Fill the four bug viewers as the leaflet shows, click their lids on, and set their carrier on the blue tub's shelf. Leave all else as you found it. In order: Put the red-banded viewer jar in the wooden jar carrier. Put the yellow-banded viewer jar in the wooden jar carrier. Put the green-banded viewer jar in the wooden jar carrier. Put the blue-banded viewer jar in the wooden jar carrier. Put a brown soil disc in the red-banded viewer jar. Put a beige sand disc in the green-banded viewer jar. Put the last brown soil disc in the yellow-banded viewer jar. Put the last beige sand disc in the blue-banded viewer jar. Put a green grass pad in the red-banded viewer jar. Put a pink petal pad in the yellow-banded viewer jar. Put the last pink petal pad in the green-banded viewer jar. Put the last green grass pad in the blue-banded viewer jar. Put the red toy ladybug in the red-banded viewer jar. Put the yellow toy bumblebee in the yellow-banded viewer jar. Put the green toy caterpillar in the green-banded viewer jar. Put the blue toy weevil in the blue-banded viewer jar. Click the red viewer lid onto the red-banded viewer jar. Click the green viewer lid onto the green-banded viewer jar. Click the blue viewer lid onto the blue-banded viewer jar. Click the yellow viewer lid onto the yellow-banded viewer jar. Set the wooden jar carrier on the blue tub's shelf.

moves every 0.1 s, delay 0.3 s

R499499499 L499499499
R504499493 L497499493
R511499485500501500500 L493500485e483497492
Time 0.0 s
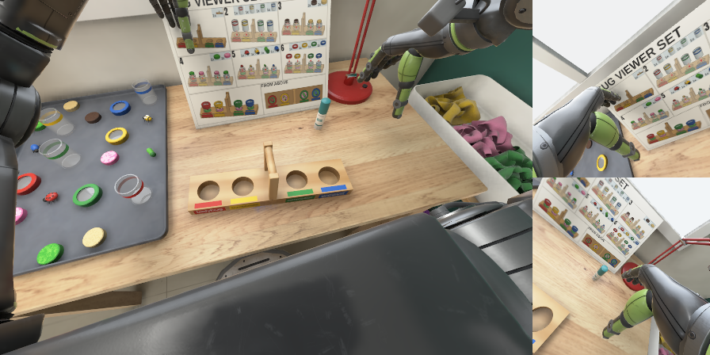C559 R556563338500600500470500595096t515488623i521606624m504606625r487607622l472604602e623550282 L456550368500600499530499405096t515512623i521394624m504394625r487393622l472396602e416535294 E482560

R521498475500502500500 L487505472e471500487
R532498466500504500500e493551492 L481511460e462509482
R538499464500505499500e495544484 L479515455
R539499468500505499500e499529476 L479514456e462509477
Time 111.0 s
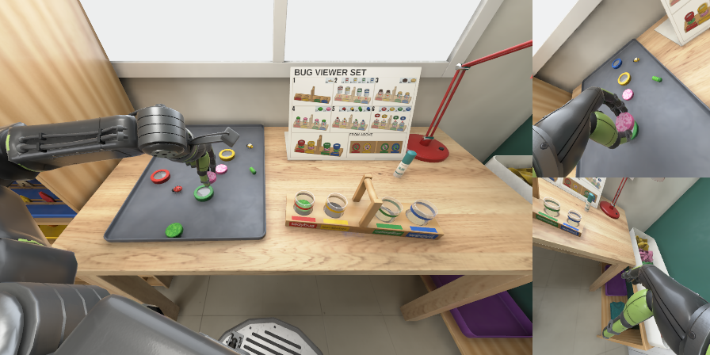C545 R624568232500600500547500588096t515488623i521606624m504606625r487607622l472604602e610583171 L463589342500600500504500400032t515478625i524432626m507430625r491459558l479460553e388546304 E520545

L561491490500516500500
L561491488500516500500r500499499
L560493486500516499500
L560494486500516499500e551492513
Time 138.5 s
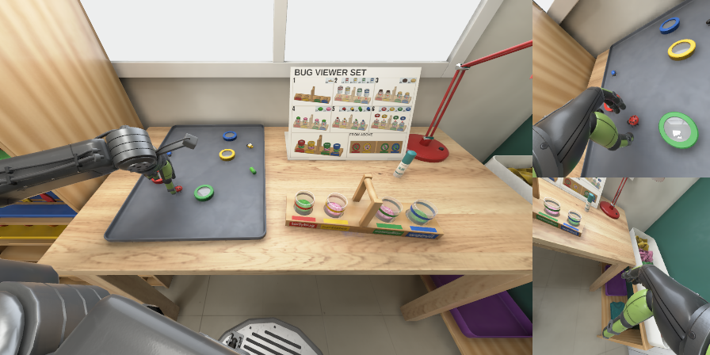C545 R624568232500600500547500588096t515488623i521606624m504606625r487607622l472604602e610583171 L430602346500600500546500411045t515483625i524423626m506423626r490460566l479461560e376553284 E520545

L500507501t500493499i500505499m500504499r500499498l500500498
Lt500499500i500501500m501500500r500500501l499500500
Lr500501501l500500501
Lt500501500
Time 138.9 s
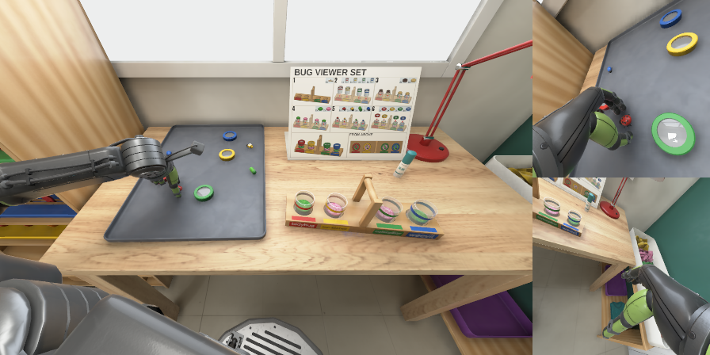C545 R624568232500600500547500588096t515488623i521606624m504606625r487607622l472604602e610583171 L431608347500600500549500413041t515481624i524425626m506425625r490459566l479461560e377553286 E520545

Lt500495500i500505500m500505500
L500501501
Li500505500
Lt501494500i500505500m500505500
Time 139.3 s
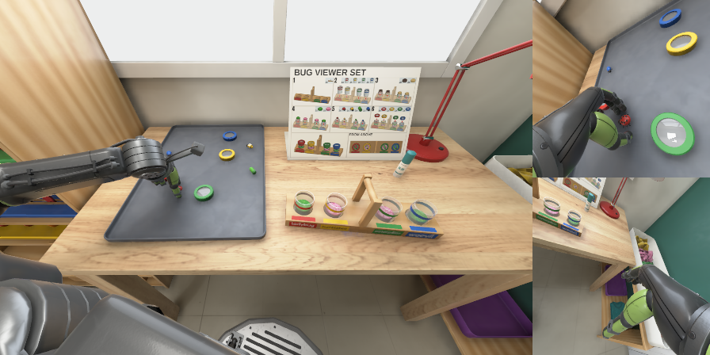C545 R624568232500600500547500588096t515488623i521606624m504606625r487607622l472604602e610583172 L431608348500600500549500413040t515481624i524426625m507426625r490460566l479461560e377553287 E520545

Lt501494500i500505500m500505500
Lt501493500i500505500m500505500
Lt501492499i500505500m500505500
L499501502t501491499i500505500m500505500
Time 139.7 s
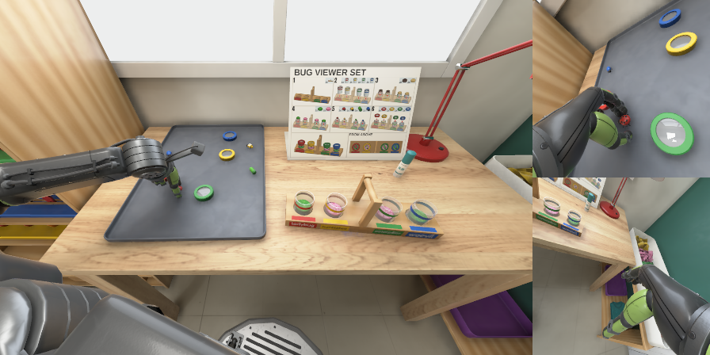C545 R624568232500600500547500588096t515488623i521606624m504606625r487607622l472604602e610583172 L431608347500600500549500413033t514480625i524433625m507432625r490460566l479461560e377553287 E520545

Li500506500m500505500
Lt500494500i500506500m500505500
Lt500493500i500506500m500505500
Lt500496499i499502499m500501499
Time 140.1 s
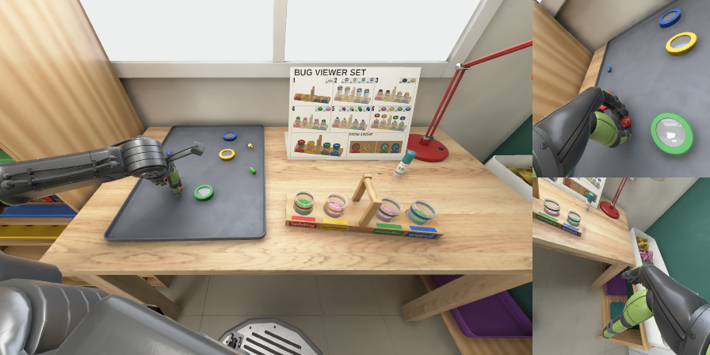C545 R624568232500600500547500588096t515488623i521606624m504606625r487607622l472604602e610583172 L431608347500600500549500413024t515477625i524438626m507437625r490460566l479461560e377553287 E520545

Lt501492497i499503498m499502498r500500499l500500499
Lt501487497i498504498m499504498r500500497l500500497
Lt501485496i499506498m500505498l501500497
Lr500500497
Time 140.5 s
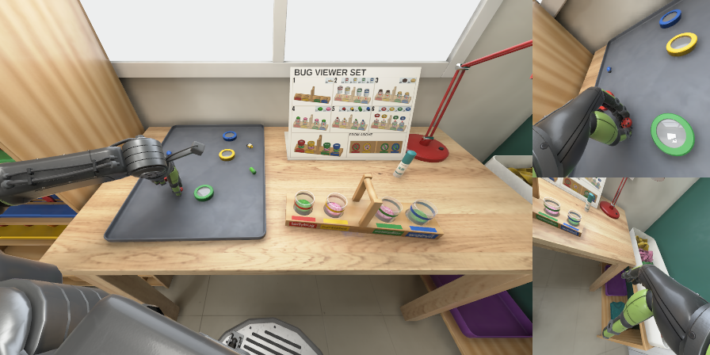C545 R624568232500600500547500588096t515488623i521606624m504606625r487607622l472604602e610583172 L431608348500600500549500413017t515474625i525443626m507442626r490460566l479461560e377553287 E520545

Li499507498m500505498r500500497l501499497
Lt501487497r500500497
L500499501r500500497l500500498
L502491500500501500500r500500497l500500498
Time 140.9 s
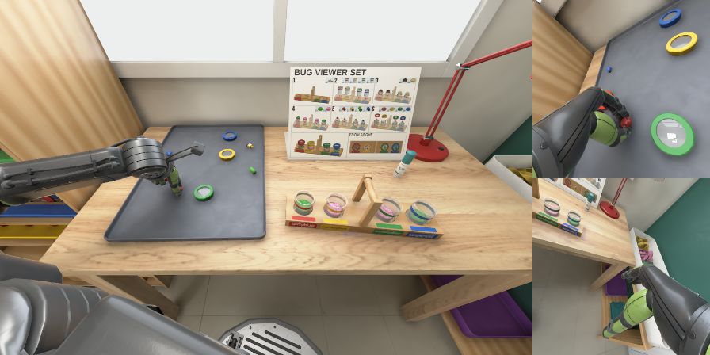C545 R624568232500600500547500588096t515488623i521606624m504606625r487607622l472604602e610583171 L431608348500600500549500413015t515473624i524443626m507442625r490460563l479461557e377553287 E520545

L506480499500502500500
L520472496500508500500m499506498r500499498l500499498
L537469493500515500500
L551473490500521501500e515486526
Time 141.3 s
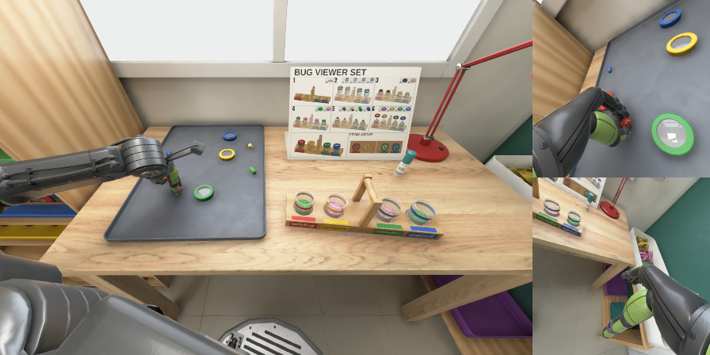C545 R624568232500600500547500588096t515488623i521606624m504606625r487607622l472604602e610583171 L431606347500600500548500412015t515473624i524443626m506442625r490460560l479460554e377553286 E520545

L561480488500525501500r500499499l500499499e521481533
L564484488500526500500e526481535
L565486487499526500500e531480536
L565487486499527500500t500487497r499499499e534479534
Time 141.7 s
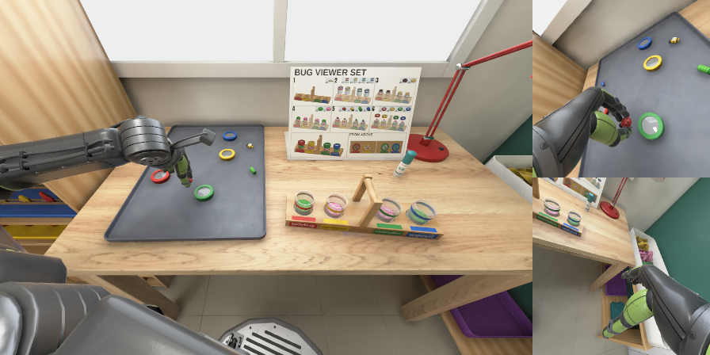C545 R624568232500600500547500588096t515488623i521606624m504606625r487607622l472604602e610583171 L446594344500600501529501404015t515473624i524443626m506442625r490459558l479459552e381549294 E520545

L565488487500527499500
L565488487500527499500
L565488487499527500500
L565489487499527500500e546486524
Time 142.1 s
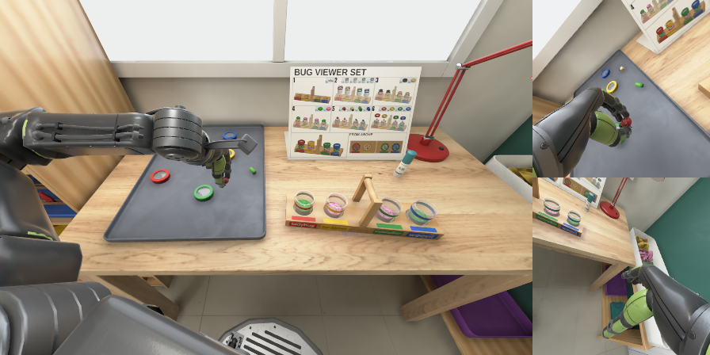C545 R624568232500600500547500588096t515488623i521606624m504606625r487607622l472604602e610583171 L470589339499600501495501400015t515473624i524443626m506442625r490459557l478458551e394540309 E520545

L564492488500526499500e546489520
L556498489500523498500e543495515
L544507492500518499500
L527513496500512499500
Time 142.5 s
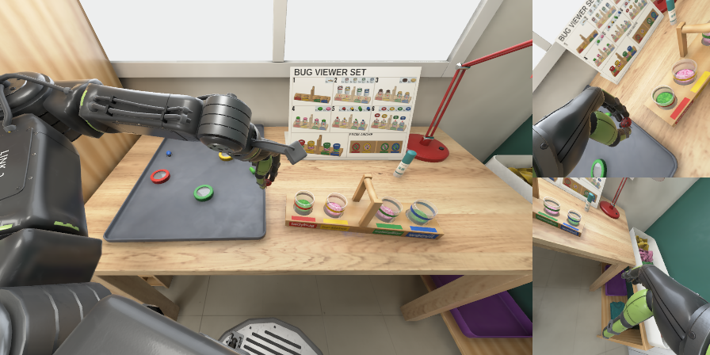C545 R624568232500600500547500588096t515488623i521606624m504606625r487607622l472604602e610583171 L502583332498600500451499413015t515473624i524443626m506442626r490458556l478458551e414533322 E520545

L512515499
L503510501500501499500
hold
L499500501500500499500
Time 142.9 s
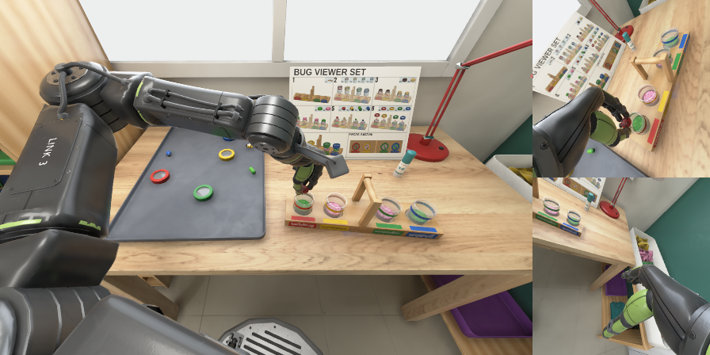C545 R623568232500600500547500588096t515488623i521606624m504606625r487607622l472604602e610583171 L522585328498600501428499430015t515473624i524443626m506442626r490458556l478458551e429533327 E520545

hold
hold
hold
hold
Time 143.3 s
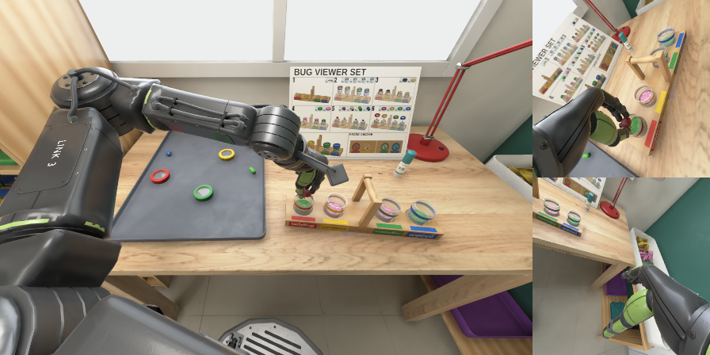C545 R623568232500600500547500588096t515488623i521606624m504606625r487607622l472604602e610583171 L523588328499600501428500431015t515473624i524443626m506442626r490458556l478458551e430535328 E520545

hold
L498500501
hold
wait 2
L502504501
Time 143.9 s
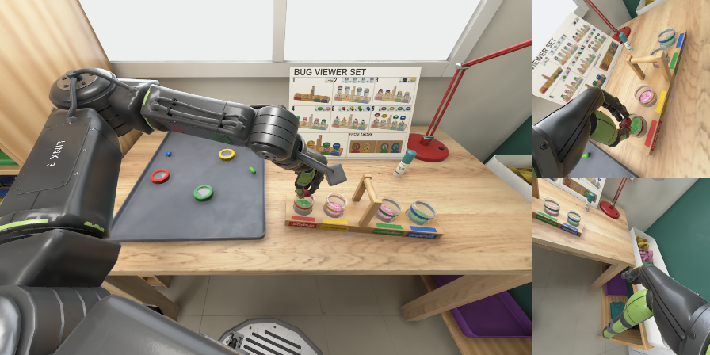C545 R623568232500600500547500588096t515488623i521606624m504606625r487607622l472604602e610583171 L522588328500600501428500431015t515473624i524443626m506442626r490458556l478458551e429535328 E520545

L503508501
L502509501i498508497m500506497r500499499
L501507501
L500504501
hold
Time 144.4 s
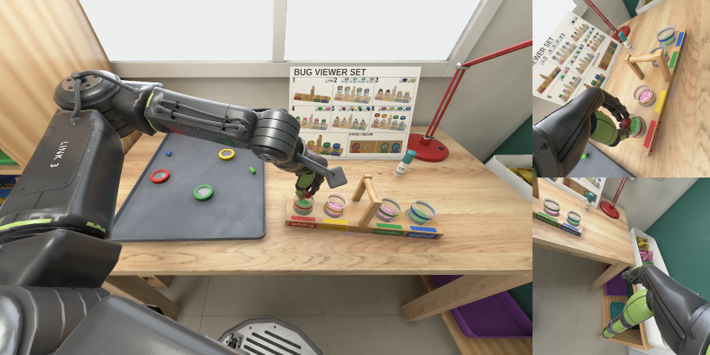C545 R623568232500600500547500588096t515488623i521606624m504606625r487607622l472604602e610583171 L523590328500600501428500431015t515473624i524443626m506442626r490458556l478458551e430536329 E520545

hold
Lt501490498i499505498m500504498
L499500501500501500500t500497499i500502499m500501499
Lt500501500i500499500m500499500
L499498501t500503500i500497500m500497500
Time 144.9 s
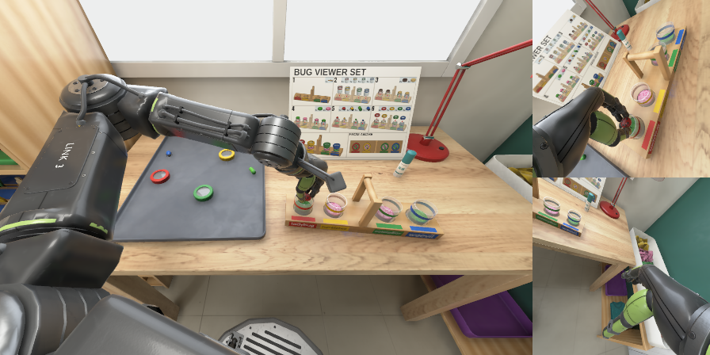C545 R623568232500600500547500588096t515488623i521606624m504606625r487607622l472604602e610583171 L524592328500600501428500431015t514473625i524444626m506442625r490457556l478458551e431537329 E520545

L499489502499499500500t500505500i500495500m500495500
L497481506t501507500i500486500m500489500r500500503l501502502
L489481518500498500500t501503500i500489500m500491500r500501504l500501503
L481487533500497500500t500498500i500494500m500495500r500502507l500502506e479496493
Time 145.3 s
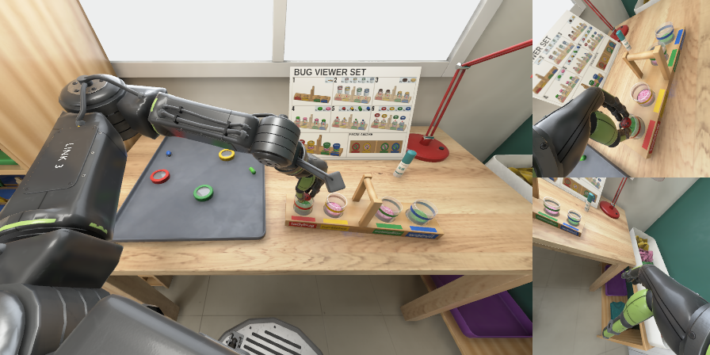C545 R623568232500600500547500588096t515488623i521606624m504606625r487607622l472604602e610583171 L524592328500600501427500432017t514474625i524443626m506441625r490457556l478458551e430537329 E520545

L474496547500497500500t500496500r500501504
L469504556500496500500r500500503l500500503
L467509560500495500500r500500502l501500502
L467510560500495500500r500500502
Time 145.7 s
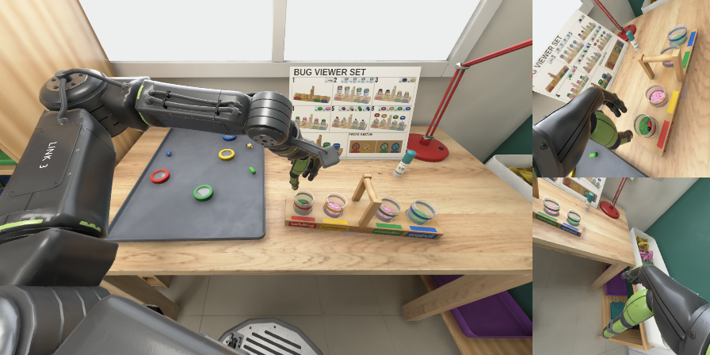C545 R623568232500600500547500588096t515488623i521606624m504606625r487607622l472604602e610583171 L519585336500600500429500429034t515479625i524430626m506430625r490459560l478460555e425535327 E520545

L467510560500496499500r500500502e488509496
L467511560500496499500l500500501
L467513559501495500500r500501501
L468516557501495500500r500501501
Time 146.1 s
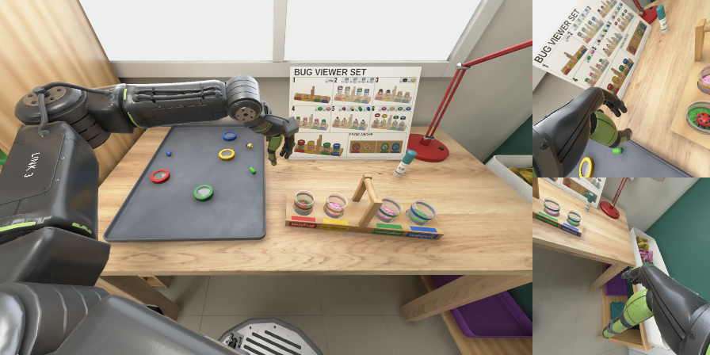C545 R623568232500600500547500588096t515488623i521606624m504606625r487607622l472604602e610583171 L508587357499600500433499426030t515476625i524431626m506430625r490459564l478461558e415540324 E520545

L471517552501496500500
L476516544501497500500
L483512531501497500500
L490507519
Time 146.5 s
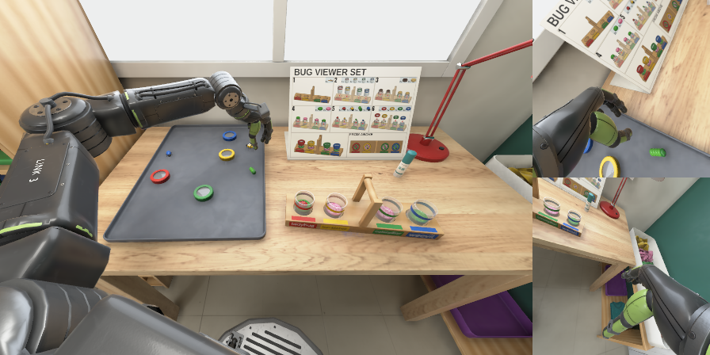C545 R624568231500600500547500588096t515488623i521606624m504606625r487607622l472604602e610583171 L492594387500600499439499421030t515476625i524431626m506430625r490460566l478461559e414545324 E520545

L496503509
hold
hold
hold
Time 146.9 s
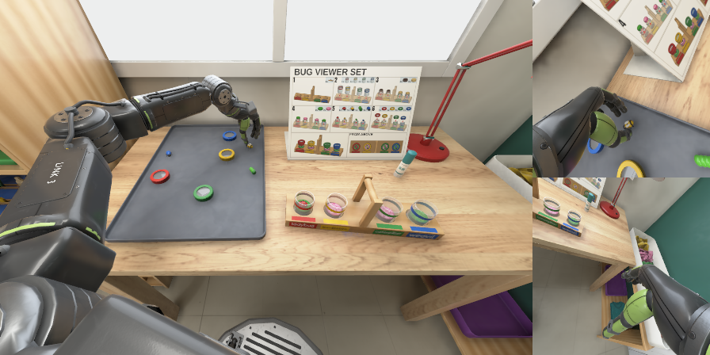C545 R624568231500600500547500588096t515488623i521606624m504606625r487607622l472604602e610583171 L484599401500600499442500418030t515476625i524431626m506430625r490460566l478461559e418549326 E520545

hold
hold
L500499499
hold
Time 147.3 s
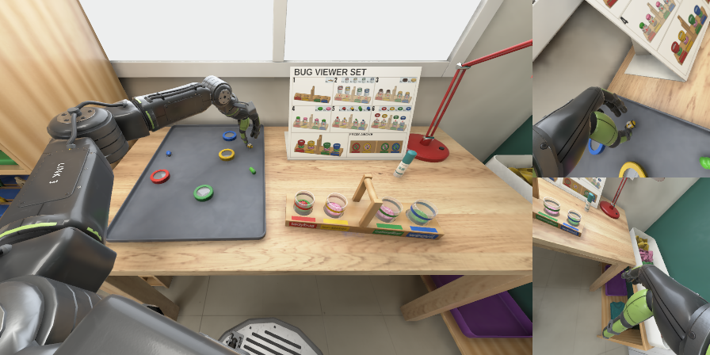C545 R624568231500600500547500588096t515488623i521606624m504606625r487607622l472604602e610583171 L484600402500600500442500418030t515476625i524431626m506430625r490460566l478461559e418549326 E520545

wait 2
L500506500t500504500i500496500m500496500e500500500
L500512500e500502500
Re502501502 L500515499e500504500
L500514499
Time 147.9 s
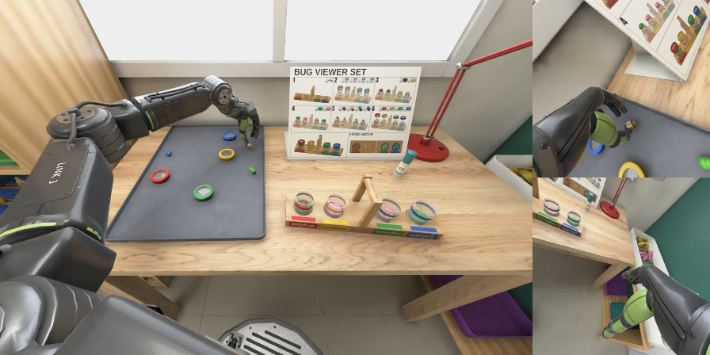C545 R624568231500600500547500588096t515488623i521606624m504606625r487607622l472604602e610583171 L484599401500600500442500418030t515476625i524431626m506430625r490460566l478461559e418549326 E520545

L500511500
L500509501
L499507500
hold
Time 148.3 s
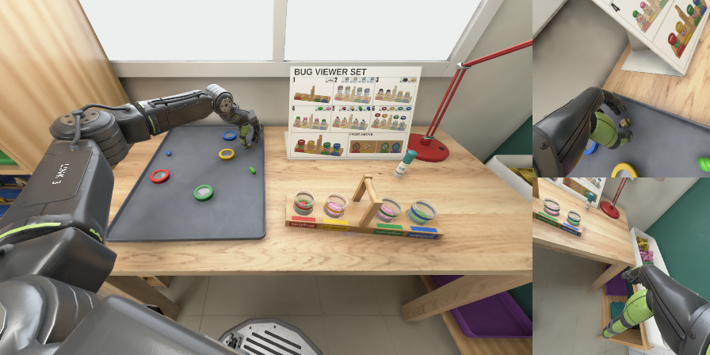C545 R623567231500600500547500588096t515488623i521606624m504606625r487607622l472604602e610583171 L484605401500600500442500418038t515480625i524427626m506427625r490460566l478461559e418551326 E520545

hold
hold
Lt500494500i500506500m500505500
hold
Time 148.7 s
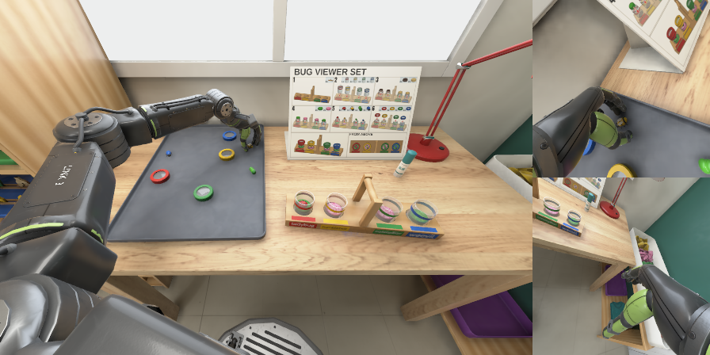C545 R624567232500600500547500588096t515488623i521606624m504606625r487607622l472604602e610583171 L484608401500600500442500418038t515480624i524427626m506427625r490460566l478461559e418552326 E520545

Lt500494500i500506500m500505500
Lt500493500i500506500m500505500
Li500506500m500505500
Lt500492499i500506500m500505500
Lt500491499i500506500m500505500
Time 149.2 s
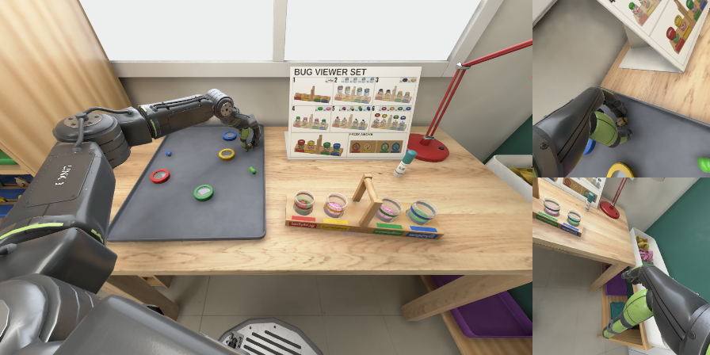C545 R624567232500600500547500588096t515488623i521606624m504606625r487607622l472604602e610583172 L484608401500600500442500418029t515477625i524433626m506432625r490460566l478461559e418552326 E520545

Li500506500m500505500
Lt500493500i499506500m500505500
Lt500494500i499506500m500505500
L500501501500501500500t500493500i500506500m500505500
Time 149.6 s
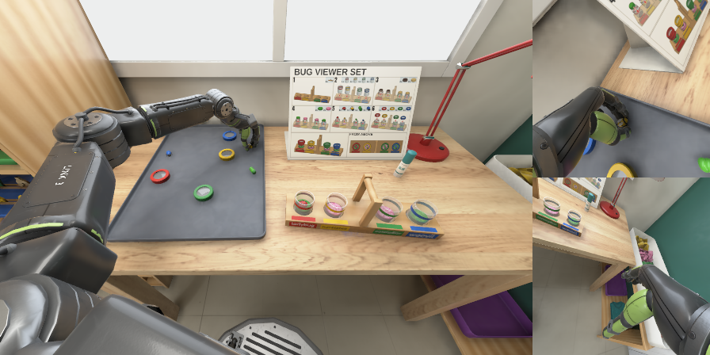C545 R624567232500600500547500588096t515488623i521606624m504606625r487607622l472604602e610583171 L484608401500600500442500418016t515471625i524441626m506439625r490460566l478461559e418552326 E520545

Lt500494498i500502499m500501499
Lt501490497i499503498m500502498r500500499l501500499
Lt501486495i499504497m500504497r500500497l501500497
Lt501484495i499502498m500506497
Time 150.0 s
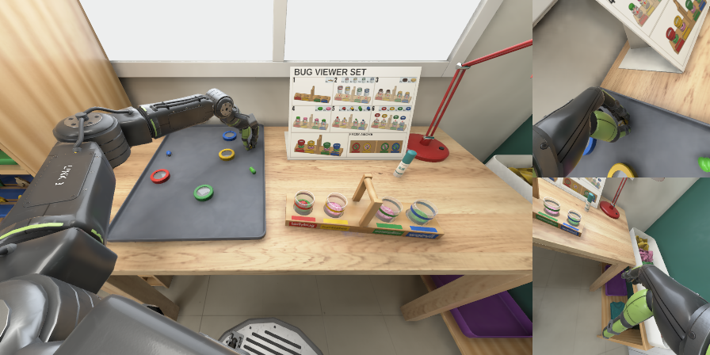C545 R624567232500600500547500588096t515488623i521606624m504606625r487607622l472604602e610583172 L484608401500600500441500419009t515469626i524447626m506443626r490460566l478461559e418552327 E520545

Lt500493498r500500497l501500497
Lt499497499m500505498r500500497l500500498
Lt499498500m500504499l500500498
Lr500499498l500499498
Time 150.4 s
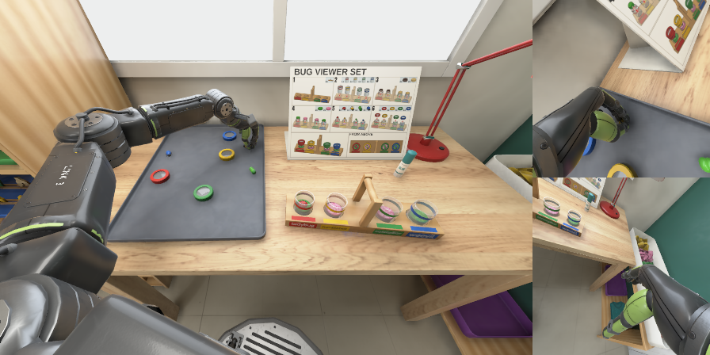C545 R624567231500600500547500588096t515488623i521606624m504606625r487607622l472604602e610583171 L484608401500600500441500419000t516462623i523451624m506443625r490460563l479461557e418552326 E520545

hold
Li501500500
hold
hold
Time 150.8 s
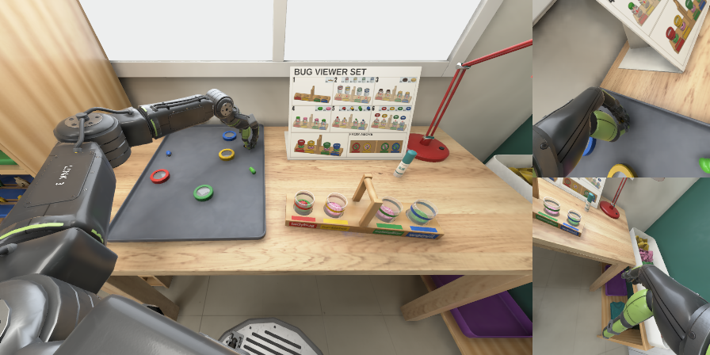C545 R624567232500600500547500588096t515488623i521606624m504606625r487607622l472604602e610583171 L484608401500600500441500419001t516463624i522451624m507443625r490460560l479460554e418552326 E520545

hold
L500491499
L503481496
L511472486501501500500
L519470475500502500500
L527473465500504500500m499505498r500499499e498483498
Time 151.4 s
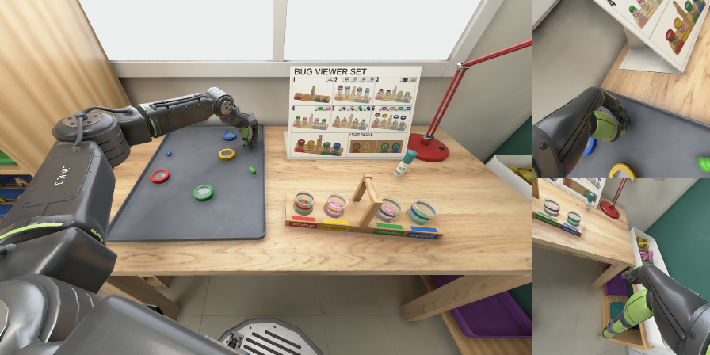C545 R624567231500600500547500588096t515488623i521606624m504606625r487607622l472604602e610583171 L484606401500600500442500419002t516463624i524451624m507443625r490459560l479460554e418552326 E520545

L533479457500505500500t499496498i499501500m499506497e499484498
L536485453499504500500t499494498r499499498l500499499e503488500
L537487453499504500500t499493498i499502500m500506497l500499498e508490502
L537487452500505500500t499492497i500502499r500499498e512489503
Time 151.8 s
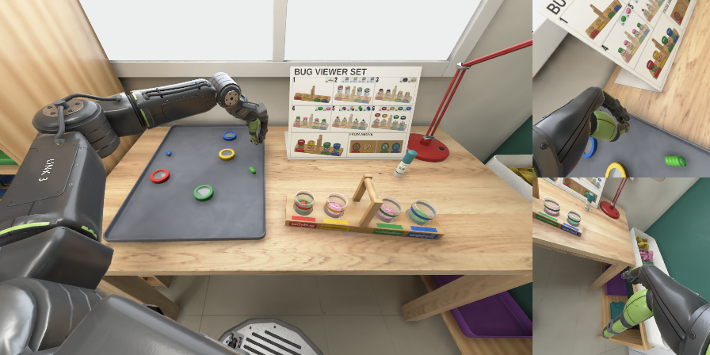C545 R624567232500600500547500588096t515488623i521606624m504606625r487607622l472604602e610583171 L494594389500600501438500421002t516464624i523451624m506443625r490459559l479460554e417545325 E520545

L536488452500505500500t499491497m500507497r500499498e515489504
L537488452499505500500l500500499e520488505
L537489453499505500500e523487505
L537489452499505500500
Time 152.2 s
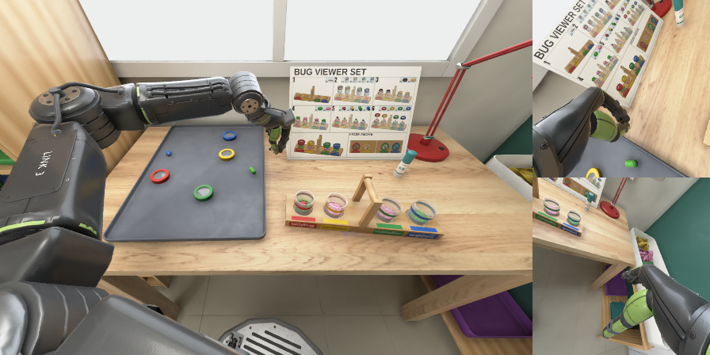C545 R623568232500600500547500588096t515488623i521606624m504606625r487607622l472604602e610583171 L508589370500600501434500425001t516463624i523452624m506444625r490458558l478459552e419540326 E520545

L537489452500505500500
L536491453500505500500
L534494455499504499500e536489502
L528502462499503499500e532492501
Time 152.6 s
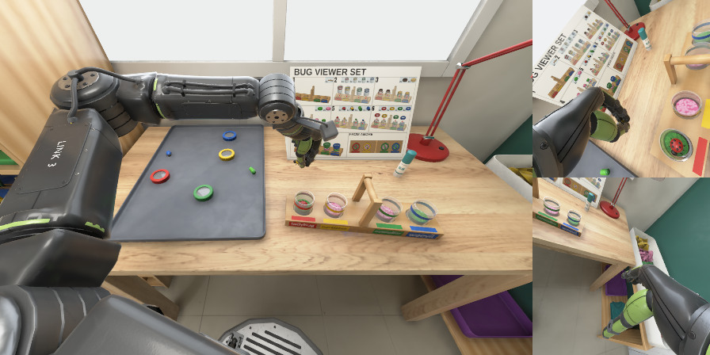C545 R623568232500600500547500588096t515488623i521606624m504606625r487607622l472604602e610583171 L526584346500600500428500431000t516463624i523452624m507444625r490457556l478459551e429535328 E520545

L522509471500503500500t498493498m499506497
L512514484500502500500t498495498i499500500r500499499
L504514494t498497499i500499501m500504498r500499500
L500508499r500500502l501500501
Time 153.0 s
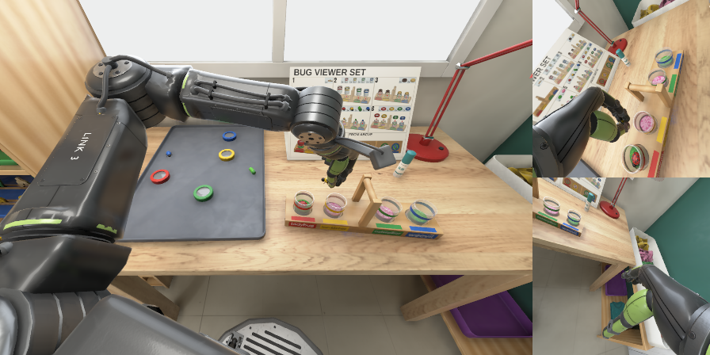C545 R623568232500600500547500588096t515488623i521606624m504606625r487607622l472604602e610583172 L540583328500600501424500435000t516463624i523452624m507444625r490457556l478459551e444531329 E520545

Lr500501502l501501502
Lr500501502
hold
hold
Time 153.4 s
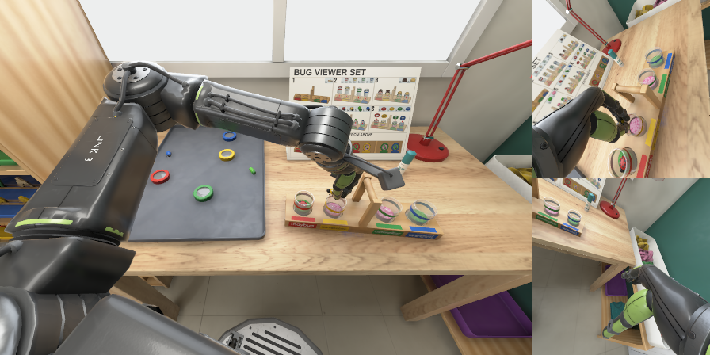C545 R623568232500600500547500588096t515488623i521606624m504606625r487607622l472604602e610583171 L542588325500600501423500436002t515464624i523451625m507444625r490457557l478459552e449533330 E520545

hold
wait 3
L499504502
L500509504
L500510503
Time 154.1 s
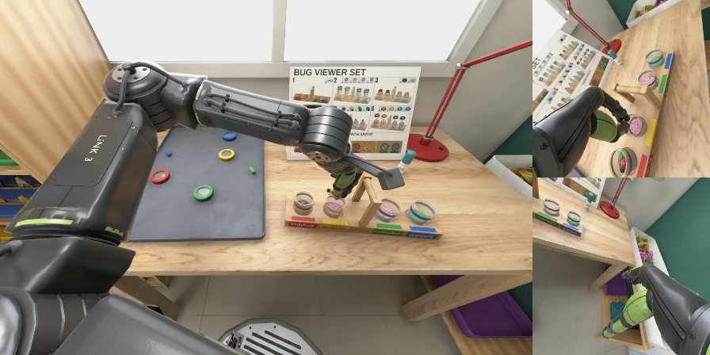C545 R623568232500600500547500588096t515488623i521606624m504606625r487607622l472604602e610583171 L542588325500600501423500436002t515464624i523451625m507444625r490458559l479460553e449533330 E520545

L500508501
L499505500
hold
hold
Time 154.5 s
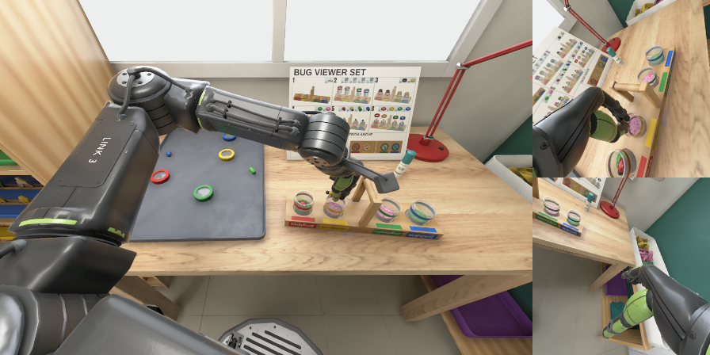C545 R623568232500600500547500588096t515488623i521606624m504606625r487607622l472604602e610583171 L542591326500600501423500436002t515464624i523451625m507444625r490458559l479460553e449535330 E520545

hold
L500499501500496500500
L501499500500492500500
L503499499500487500500
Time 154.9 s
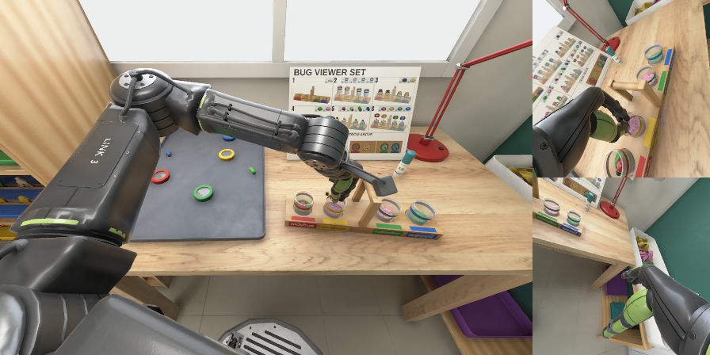C545 R623568232500600500547500588096t515488623i521606624m504606625r487607622l472604602e610583171 L542592326500600501423500436002t515464624i523451625m507444625r490458559l479460553e449536331 E520545

L504499499500483500500e519492497
L504499498500482500500
L503499498500482500500
L503499499500485500500
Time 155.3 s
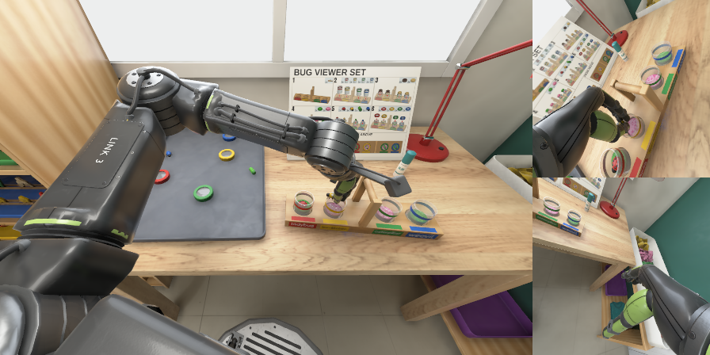C545 R623568232500600500547500588096t515488623i521606624m504606625r487607622l472604602e610583171 L543592326500600500434500425002t515464624i523451625m507444625r490458559l479460553e452535330 E520545

L502499500500490500500
L500499500500495500500
hold
hold
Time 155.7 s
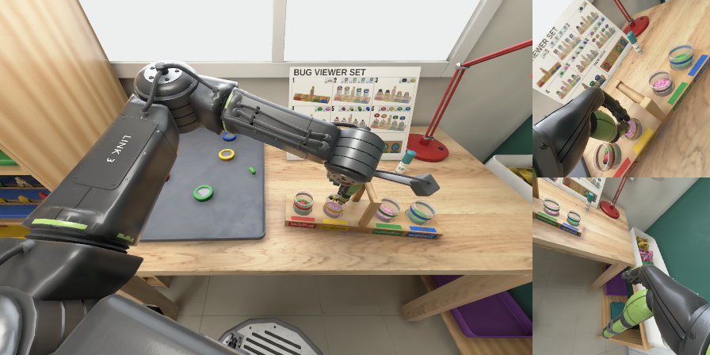C545 R623568232500600500547500588096t515488623i521606624m504606625r487607622l472604602e610583172 L545592325500600501452500412002t515464624i523451625m507444625r490458559l479460553e460532329 E520545

Lt500497500m499503499r500500501l500500501
L500500500500501500500t500499500m500501500r500500501l500500501
Lt500501500i500499500m500499500r500500499l500500499
L499498501t500503500i500496500m501497500r500500499l500500499
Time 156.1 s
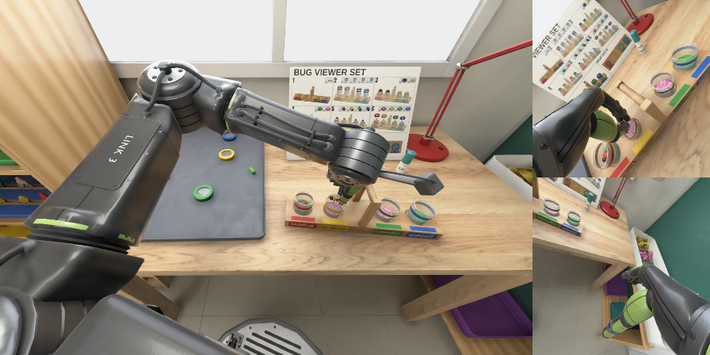C545 R623568232500600500547500588096t515488623i521606624m504606625r487607622l472604602e610583171 L545592325500600501456500410002t515464624i523451625m507444625r490458559l479460553e462532329 E520545

L498490501t500505499i500494500m500495499
L496482503t500511500i500483501m500489500r500500502l500500502
L488481511500501500500t500508500i501484501r500500504
L477486520500502500500l501502503e471493501
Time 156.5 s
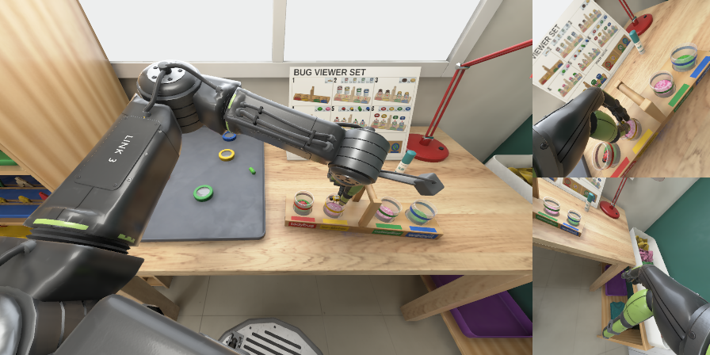C545 R623568232500600500547500588096t515488623i521606624m504606625r487607622l472604602e610583171 L545591325499600501455500410006t515467625i523449625m507441625r490458558l478460553e462532329 E520545

L465494529500504500500r500500503l501502503
L456503535499506500500l501501503
L452509538499506499500r500500502
L451511538500506500500e443514494
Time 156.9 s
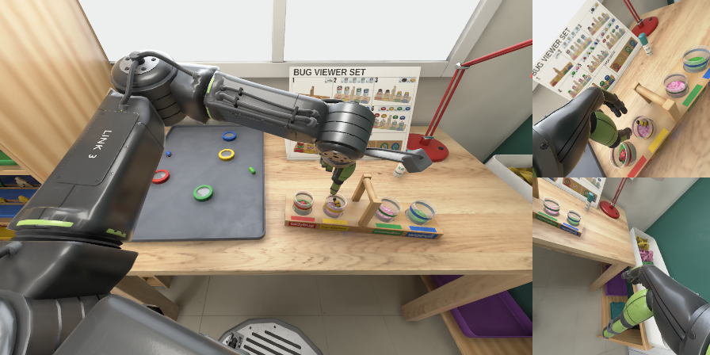C545 R623568232500600500547500588096t515488623i521606624m504606625r487607622l472604602e610583172 L538584331500600501453501412028t515475624i524432625m507431625r490458562l479461556e454529329 E520545

L451513537500506500500r500501501l500500501
L451514536500506500500r500501501l500500501
L450517535500505500500
L450518534500505500500r500501501e460515483
